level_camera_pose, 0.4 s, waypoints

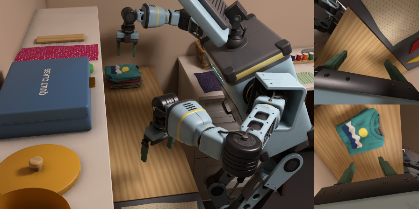R -167 775 1812, -11 99 -1, 99 11 8, 68. L -4 815 1033, -14 98 11, -76 -4 -65, 110. Base. Camera 990, 0 52 86, 100 1 0
R458694703489599499599511508068 L499704508486598511424496435110 B500500500

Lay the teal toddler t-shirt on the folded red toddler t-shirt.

R470691694491600499600509499110 L504701508487599510426497433110
